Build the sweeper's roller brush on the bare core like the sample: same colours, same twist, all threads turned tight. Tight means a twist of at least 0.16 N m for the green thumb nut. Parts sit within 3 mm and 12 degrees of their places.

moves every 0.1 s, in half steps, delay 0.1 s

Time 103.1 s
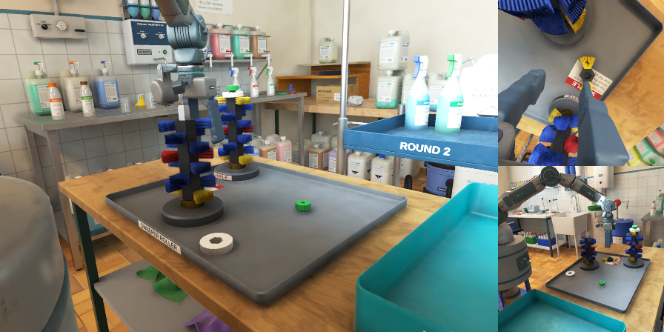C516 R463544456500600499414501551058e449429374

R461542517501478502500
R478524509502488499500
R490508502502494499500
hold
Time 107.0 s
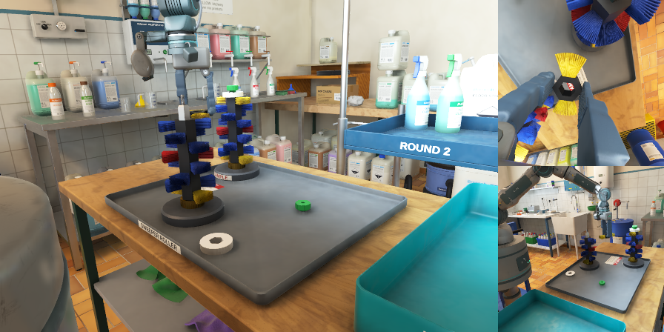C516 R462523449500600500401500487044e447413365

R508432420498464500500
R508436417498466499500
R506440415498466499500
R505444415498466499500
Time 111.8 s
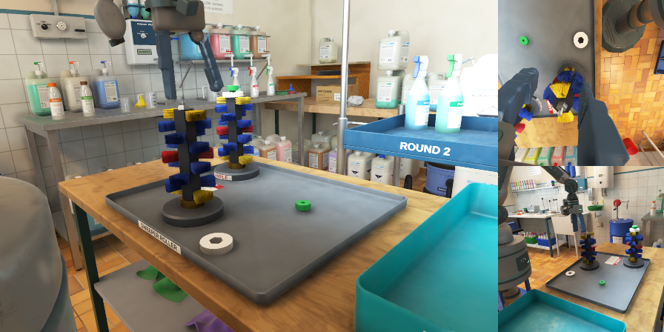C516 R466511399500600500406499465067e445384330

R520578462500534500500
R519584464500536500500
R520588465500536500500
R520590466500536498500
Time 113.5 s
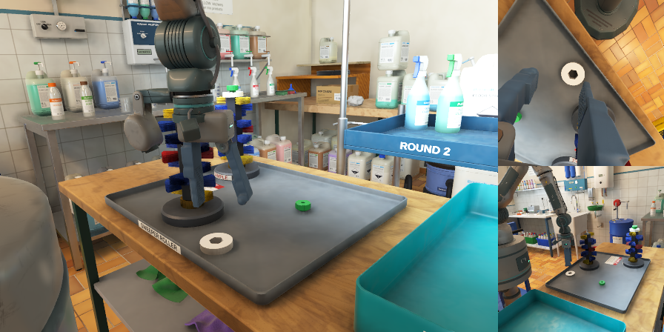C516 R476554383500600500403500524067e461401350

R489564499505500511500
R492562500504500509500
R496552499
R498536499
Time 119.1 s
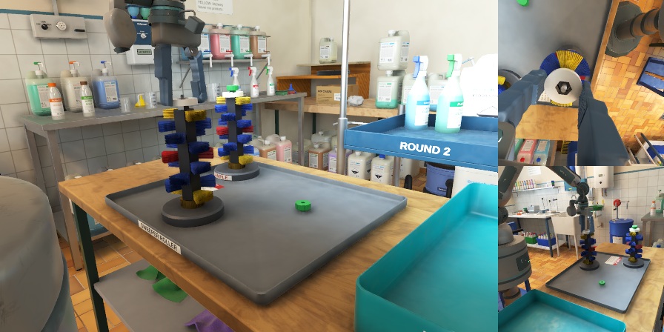C516 R459514414493600494421491440056e446392343

hold
hold
R501498498
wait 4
R502498497
hold
hold
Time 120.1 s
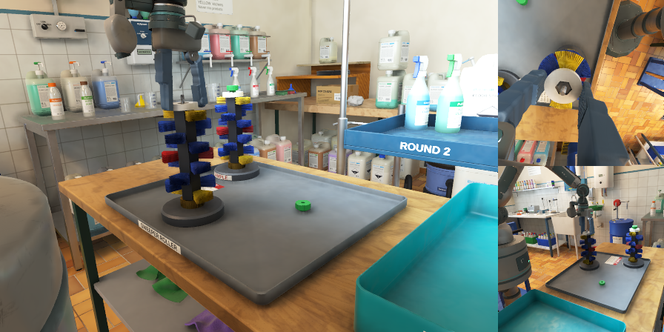C516 R459516414493600495421491439056e446393344

R501498498500500500514
hold
hold
hold
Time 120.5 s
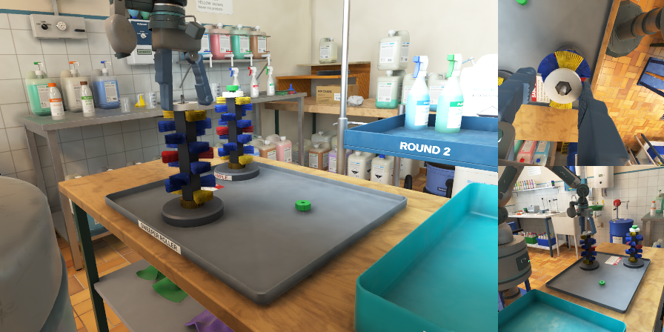C516 R459516414493600494421491439070e446393344

R501494498
R500476497
R499456494501500498500
R502448494
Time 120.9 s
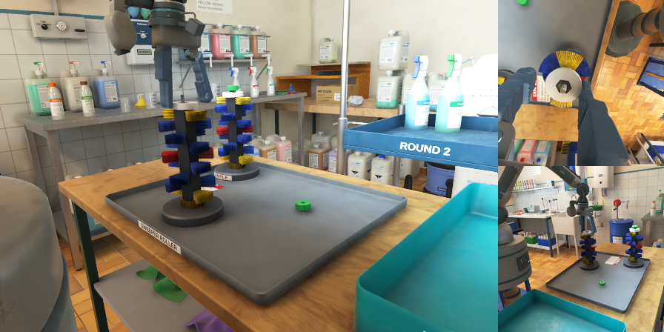C516 R459515414493600494421491440070e446392344

R511456496501498498500
R533474500501496498500
R557492501501494498500
R583510502501488498500
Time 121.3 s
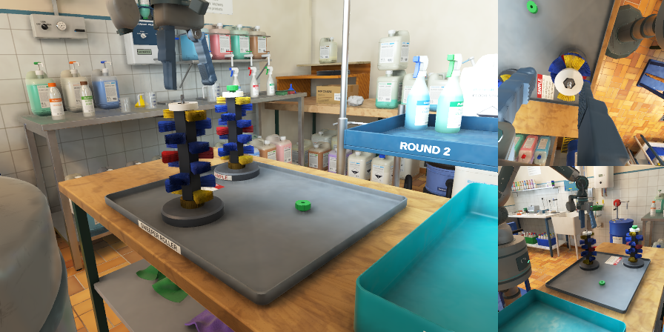C516 R464507414494600495422493438070e446389339

R600522504503480500500
R605538503504472498500
R602550502504468496500
R595562500504466496500
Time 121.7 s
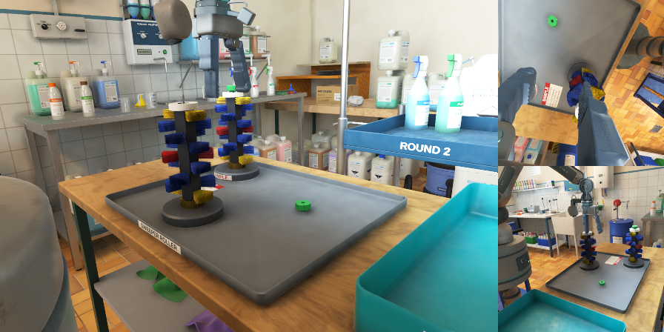C516 R484513415495600496433494426070e455394343

R588570501503464497500
R584576502503462498500
R580580502504460495500
R578582500504460495500
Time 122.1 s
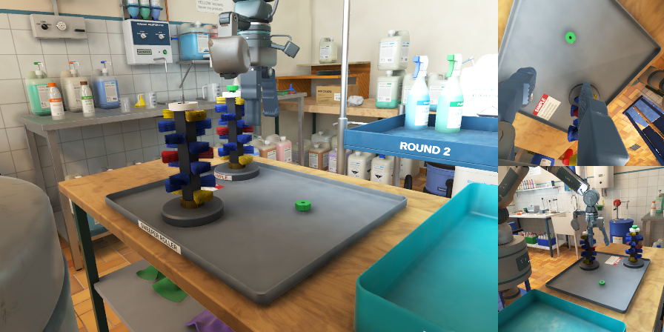C516 R502528415496600497454496411070e466403350

R575582500505462496500
R571582501503462497500
R566578503503464495500
R551562500503472495500
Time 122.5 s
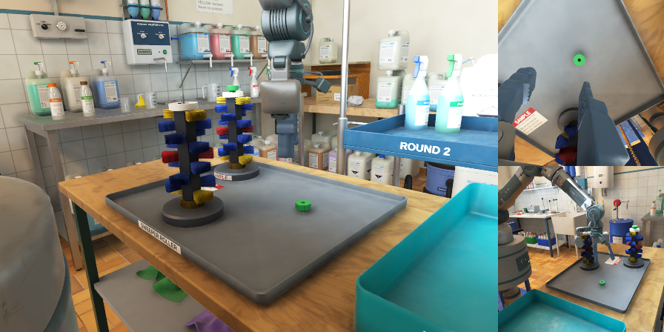C516 R518545415498600499481498402070e477416355

R535542500504480497500
R516520500502490498500
hold
hold
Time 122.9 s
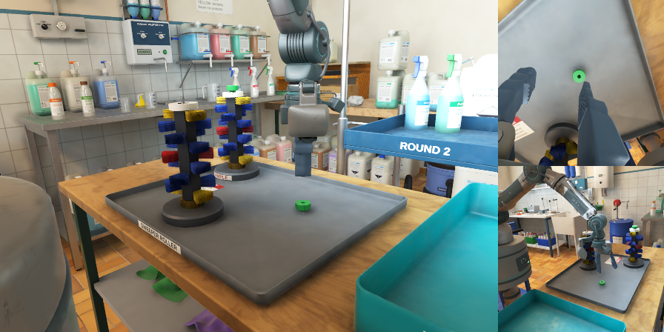C516 R524553416499600500493500400070e483425357

hold
R498496498
hold
R496496498
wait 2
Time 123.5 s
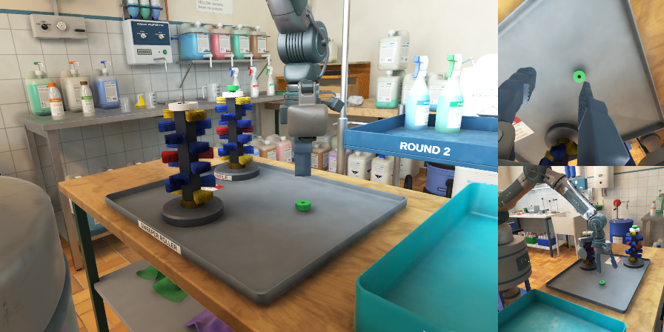C516 R524553416500600500492500400070e483425357

hold
R500518494500500500475
R499542488
R501562482
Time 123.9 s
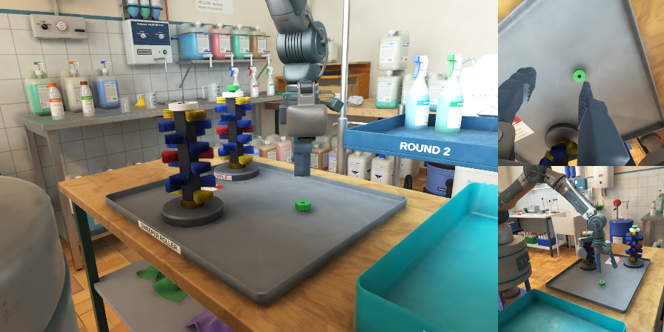C516 R524554416500600500492500400069e483425358

R501566484
R499558488
R498546494
R498532498
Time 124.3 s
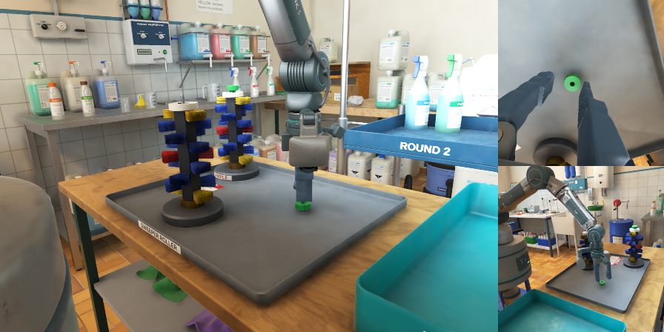C516 R524568413500600500492500400045e486433360

R500522500
R498512498
hold
hold
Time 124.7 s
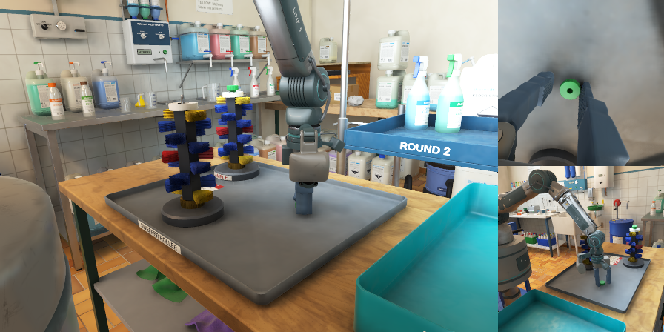C516 R524573413500600500492500400045e487437361

hold
R498496500500500500460
R498496500500500500460
R498496498500500500460
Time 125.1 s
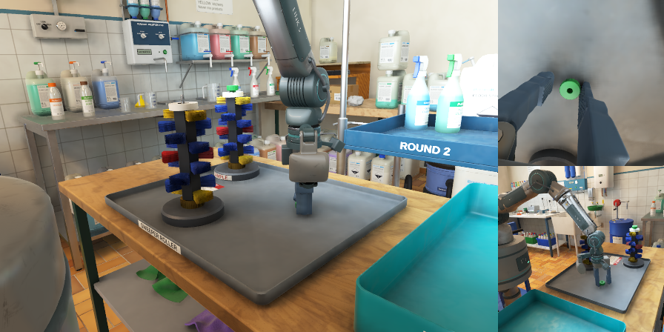C516 R524573413500600500492500400045e487437361

R498498498500500500462
hold
hold
R498494498
R498472498
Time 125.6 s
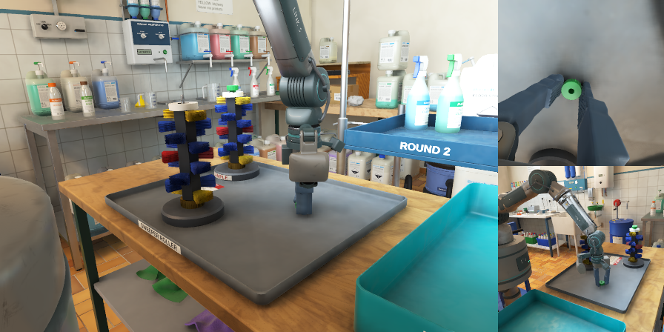C516 R524573413500600500492500400031e487437361

R496448498
R486428499500498500500
R472420500500496500500
R456414503500496500500
